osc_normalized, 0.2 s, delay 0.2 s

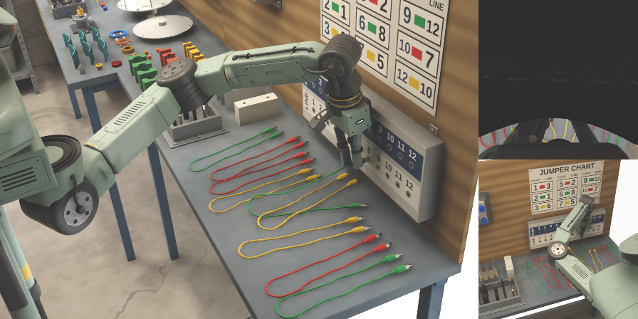R 810 -145 122, 16 -1 -99, -6 -100 0, 11. Base. Camera 177 -955 829, 34 75 -56, 88 -46 -9

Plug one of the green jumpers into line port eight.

[0.015, -0.002, -0.004, 0.000, 0.000, 0.000, 1.00, -0.002, 0.000, 0.000]
